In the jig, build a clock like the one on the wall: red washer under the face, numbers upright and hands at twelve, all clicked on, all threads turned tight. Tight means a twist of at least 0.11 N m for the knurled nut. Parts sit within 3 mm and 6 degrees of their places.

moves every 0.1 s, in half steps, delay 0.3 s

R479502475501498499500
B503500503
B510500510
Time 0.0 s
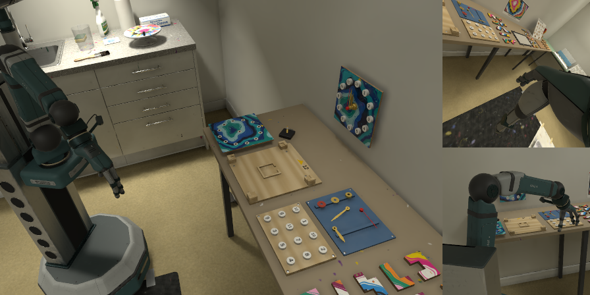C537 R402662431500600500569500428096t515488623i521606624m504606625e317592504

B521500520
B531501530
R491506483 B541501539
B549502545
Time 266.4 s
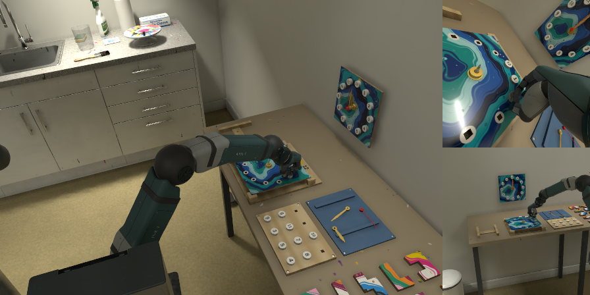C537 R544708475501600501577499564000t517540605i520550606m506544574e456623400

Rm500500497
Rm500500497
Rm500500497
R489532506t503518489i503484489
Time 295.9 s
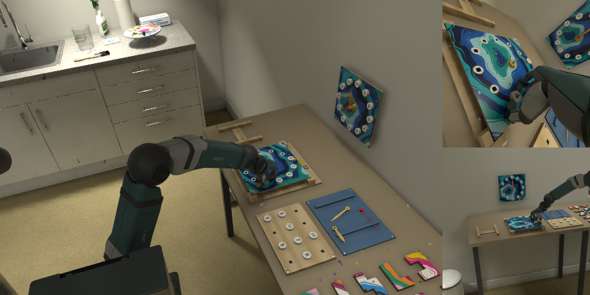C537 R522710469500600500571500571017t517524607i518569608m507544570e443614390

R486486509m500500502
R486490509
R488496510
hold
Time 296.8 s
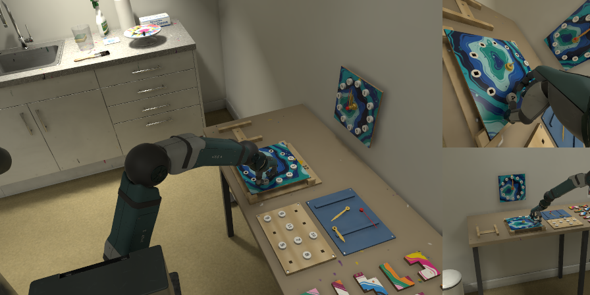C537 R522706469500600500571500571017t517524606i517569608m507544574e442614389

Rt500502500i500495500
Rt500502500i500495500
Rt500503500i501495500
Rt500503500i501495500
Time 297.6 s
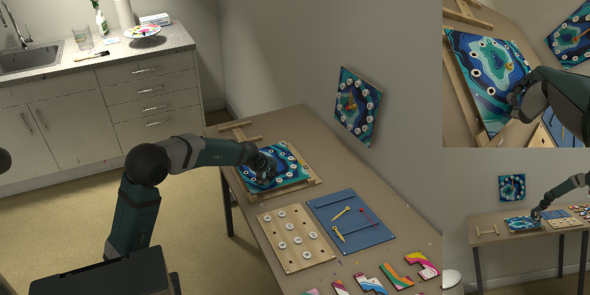C537 R522706468500600500571500571002t517533607i519556608m507544574e442614389

R486514509t500503499i500498499
R486514509t500503500
R486518509t500504500
R488522508
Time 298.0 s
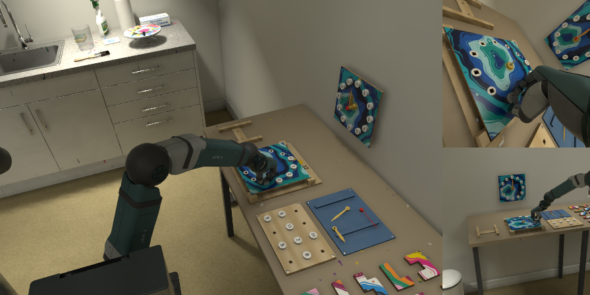C537 R523707469500600500571500571000t518537607i519551608m507544574e443614389

R488526508t501503501
R488530508
R486534509t501503501
R486538509
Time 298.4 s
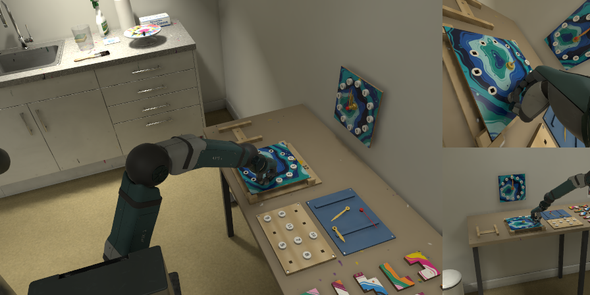C537 R523708469500600500571499570000t517540605i519551606m507544574e443614390

R488538508
R488538508
R486538509t501497501i500502502
Rt502505498i501496499m500500499
R486534509t502508496i501493497m500500498
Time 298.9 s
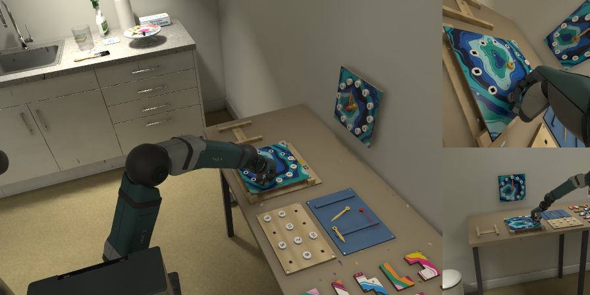C537 R522708469501600501571498570000t517540605i519551606m507544574e443614390

R485516508t501503499i500499500
R485494508t500493502i498511503m499500500
R486470509t499485503i496519503m499500502
R488450508t499484503i497518503m500500502
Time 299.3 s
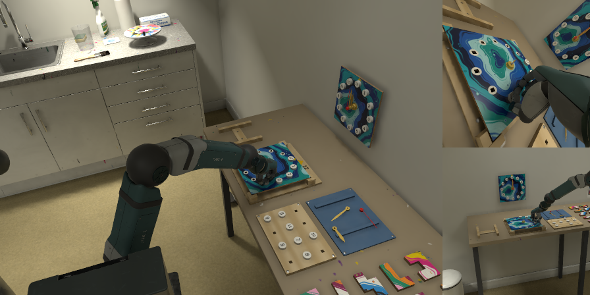C537 R523709469500600501571499570000t517540603i521550604m507544573e443614390

R483450501i498511501
R474462495
R457480484
R445492476499500499500
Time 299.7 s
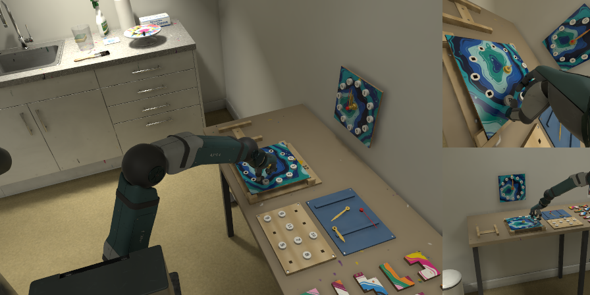C537 R522701469500600500571500571014t517526606i518568608m506544574e441613388

R442498474
R447500478499500499500
R461500491
hold
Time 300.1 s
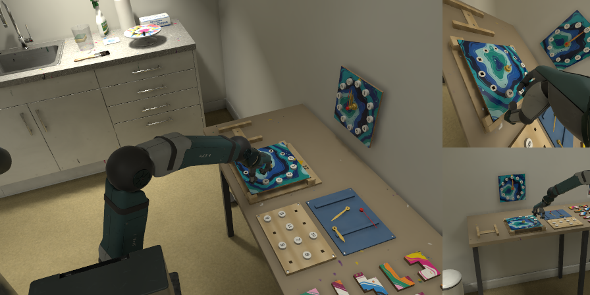C537 R515697463500600500571500571018t517524607i517570608m506544574e435610382

hold
hold
B499500500
B493500500
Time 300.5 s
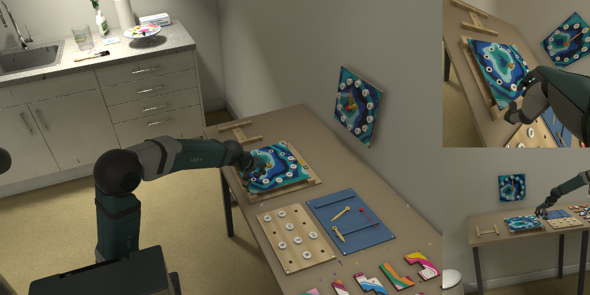C537 R511697459500600500570500571018t517524607i517570608m506544574e430608377

B481500500
B467500500
B455500500
B446500500
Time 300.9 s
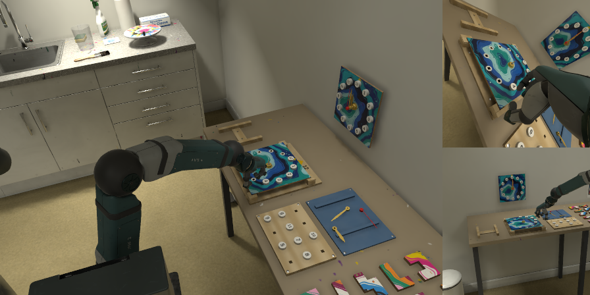C537 R512697458500600500570500571018t517524607i517570608m506544574e431608377

B440500500
B438500500
B438500500
B442500500
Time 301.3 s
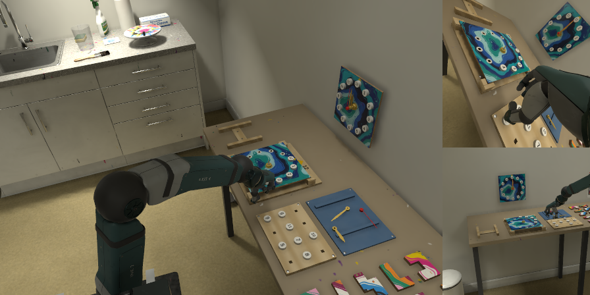C537 R518697438500600500570500571018t517524607i517570608m506544574e436608360

B449500500
B460500500
B472500499
B486500499
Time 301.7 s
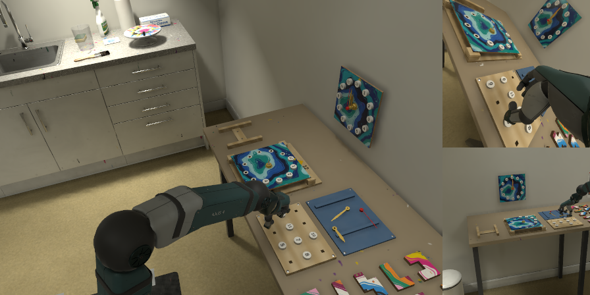C537 R525697413500600500570500571018t517524607i517570608m506544574e444608334

hold
hold
hold
hold
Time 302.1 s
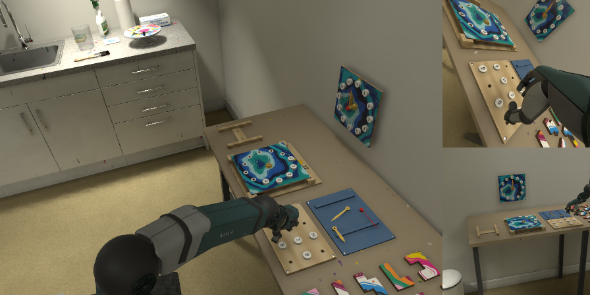C537 R529697403500600500570500571018t517524607i517570608m506544574e448608322

hold
R485502510
hold
hold
hold
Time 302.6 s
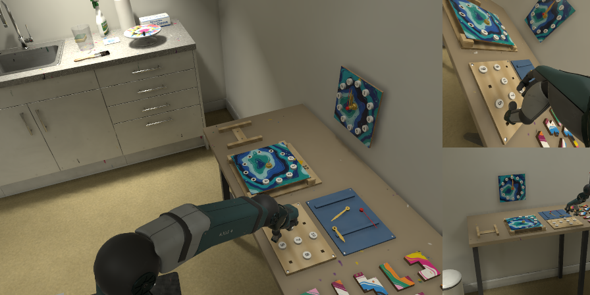C537 R528697404500600500570500571018t517524607i517570608m506544574e448608322

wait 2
R486522512
R486546512
R486564512
R486570512
R485562510
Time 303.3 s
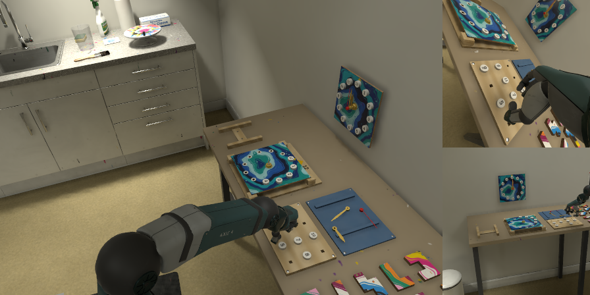C537 R528701404500600500570500571018t517524607i517570608m506544574e448608323

R486544509
R486522509
R488508510
hold
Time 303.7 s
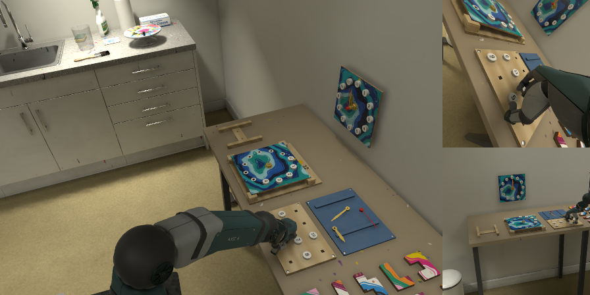C537 R528714404500600500570500571018t517524607i517570608m506544574e453610328

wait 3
Ri500499500
hold
hold
Rt501505500i501495501
hold
Ri501495500
Ri500495500
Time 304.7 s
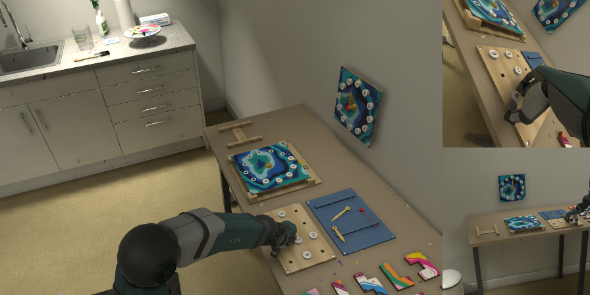C537 R528716404500600500570500571018t517524607i517569607m506544574e455611329

Rt500497500i500495500
Rt500498500i500499500
Rt500500499i500499499m500500498
Rm500500497
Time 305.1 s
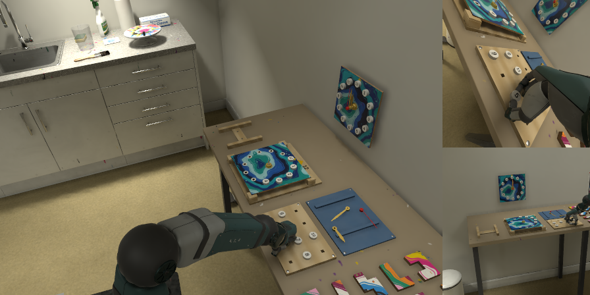C537 R528716404500600500570500571011t517528607i518564608m506544574e454611329

Rt500503499i500498499
Rm500500497
Rm500500497
hold
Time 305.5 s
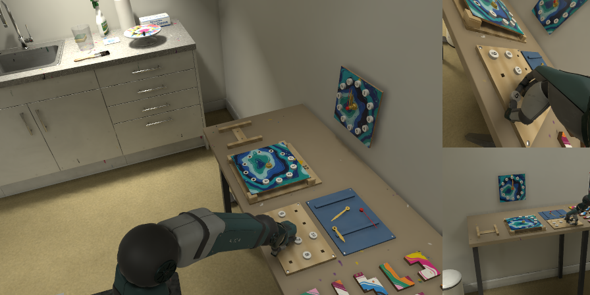C537 R528716404500600500570500571012t517527606i518563607m507544572e455611329

Rm500500498
R486494509
R486486509
R488470510
R488452510
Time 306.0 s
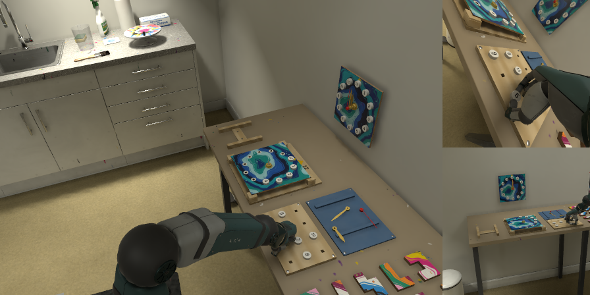C537 R528716404500600500570500571010t517528606i518563607m507544569e455611329

R488442510
R491438513
R501448520
R511464527
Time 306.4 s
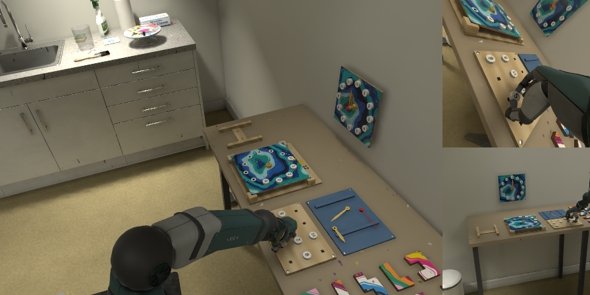C537 R528709404500600500570500571010t517528606i518563607m507544568e452610326

R509482525
R499494518
hold
hold
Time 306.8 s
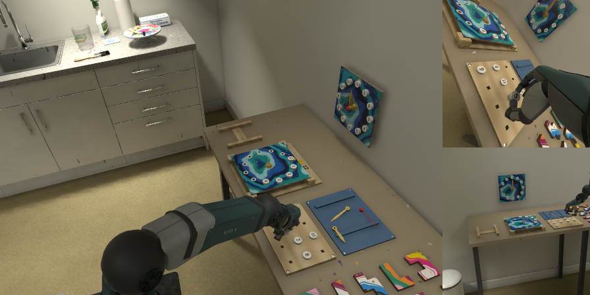C537 R531698406500600500570500571010t517528606i518563607m507544568e450609325

B501500500
R485500510 B506500500
B517500500
B529500500
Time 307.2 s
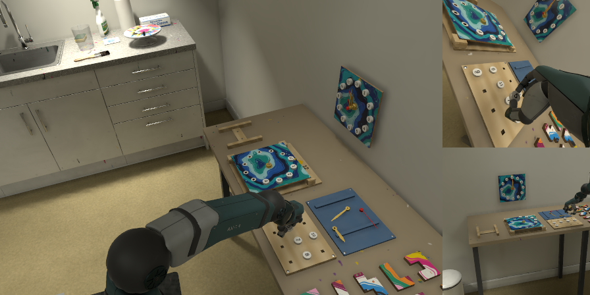C537 R533697407500600500570500571010t517528606i518563607m507544568e451609325

R486502512499502499500 B541500500
R488502510 B550500500
B557500500
B562500500
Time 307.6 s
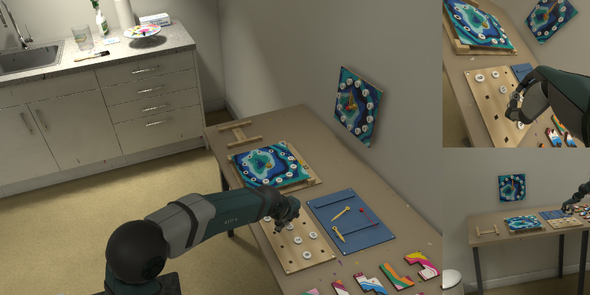C537 R531697413500600500570500571010t517528606i518563607m507544568e449609332

B565500499
B565500499
B563500500
R486500509 B559500500
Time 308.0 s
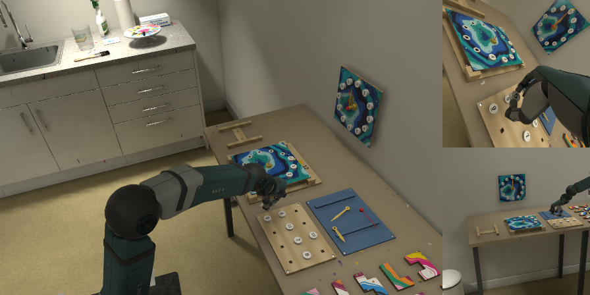C537 R524697436500600500571500571010t517528606i518563607m507544568e442609354

B552500500
B542500500
B532500500
B520500499
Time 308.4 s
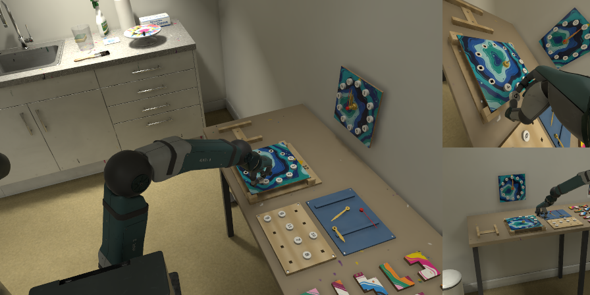C537 R516698462500600500571500571010t517528606i518563607m507544568e434609380

B508500500
hold
hold
hold
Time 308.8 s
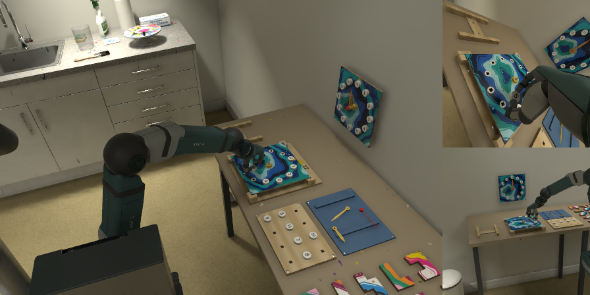C537 R512698476500600500571500571010t517528606i518563607m507544568e430609394

hold
hold
R487524505
R489546500499502499500
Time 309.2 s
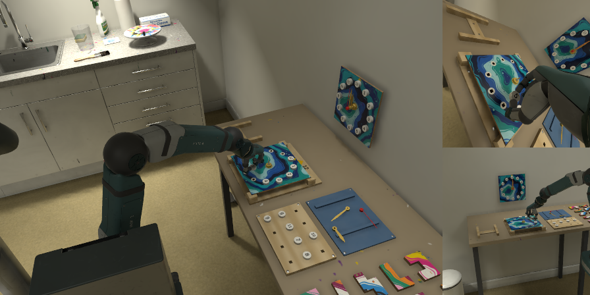C537 R512697476500600500571500571010t517528606i518563607m507544568e430609395

R490550502
R489540503
R487524505500502500500
hold
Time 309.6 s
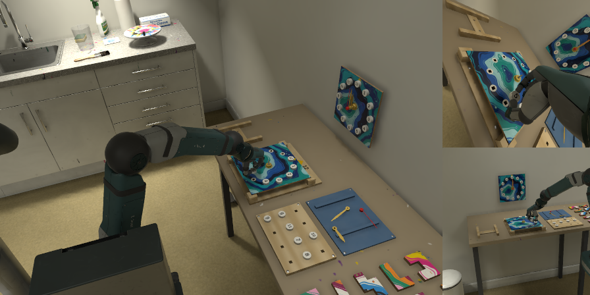C537 R512702475500600500571500570010t517528606i518563607m507544568e431610395

R488500510
hold
hold
hold
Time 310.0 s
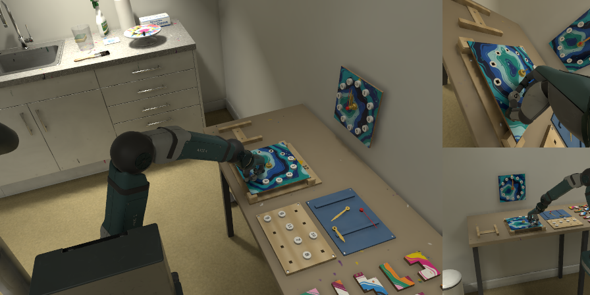C537 R512708474500600500572500570010t517528606i518563607m507544568e433611397

hold
hold
R488504510
R488508510
R488510510
R488510508
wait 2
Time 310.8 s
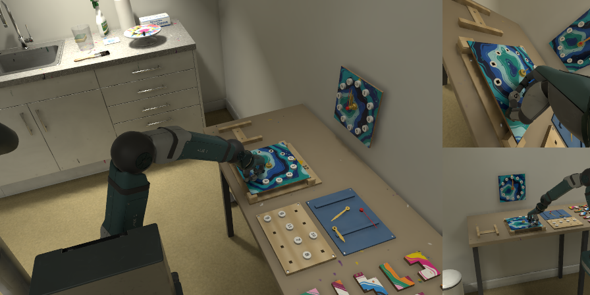C537 R512708474500600500572500570010t517528606i518563607m507544568e433611397

hold
hold
R488498510
R488492510
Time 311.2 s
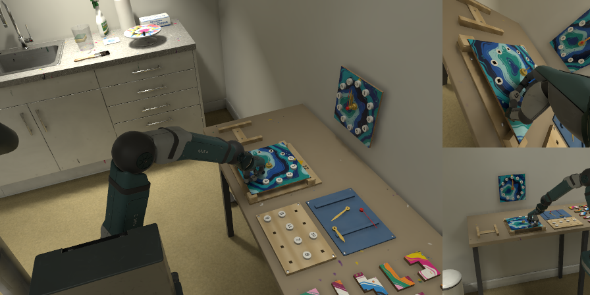C537 R512709474500600500572500570010t518528606i518563607m507544568e434611397

R488490510
R488490510
hold
hold
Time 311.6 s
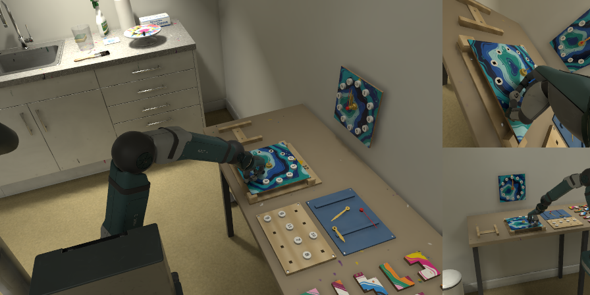C537 R512709474500600500572500570010t518528606i518563607m507544568e433611397

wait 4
R488502508
R488506508
R489508509
R489508509
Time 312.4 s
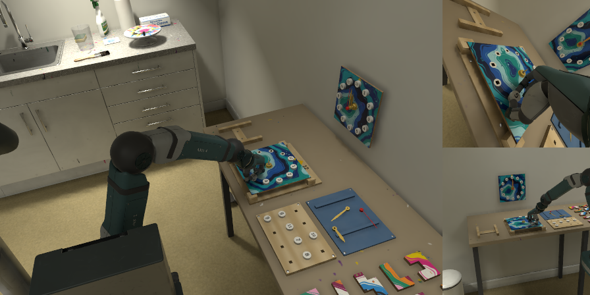C537 R512708474500600500572500570010t518528606i518563607m507544568e433611397

R489508509
R486510509
hold
hold
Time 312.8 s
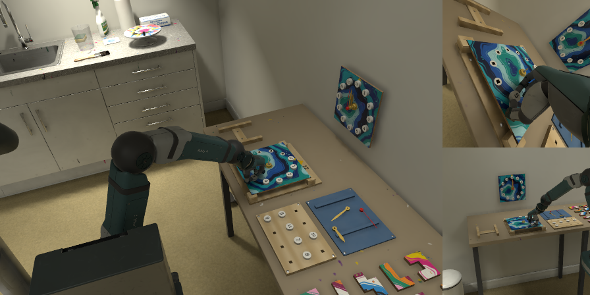C537 R512709474500600500572500570010t518528606i518563607m507544568e434611397

hold
hold
Rt500499500i500499500
Rt500498500i500502500
